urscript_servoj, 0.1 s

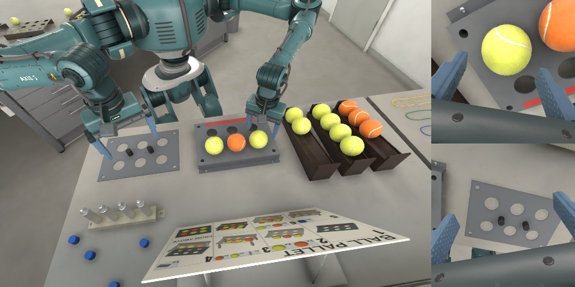R joints 105 70 -94 114 99 -97 44, 399 -318 239, 0 0 -100, 0 -100 0, 110. L joints 88 22 -98 88 88 -81 1, 480 62 101, 0 0 -100, -91 -42 0, 80. Torso joints 399. Base. Camera 791 -307 626, -53 31 -79, 57 82 -6
servoj([1.8321, 1.2130, -1.6343, 1.9814, 1.7277, -1.7003, 0.7764]) # right
rq_move(0) # right
servoj([1.5277, 0.3788, -1.7152, 1.5350, 1.5394, -1.4115, 0.0211]) # left
rq_move(70) # left
set_torso([0.399])
set_base([0.000, 0.000, 0.0000])

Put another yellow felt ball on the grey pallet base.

servoj([1.5095, 0.3628, -1.7222, 1.5170, 1.5255, -1.3976, 0.0046]) # left
set_base([0.000, 0.000, -0.0002])
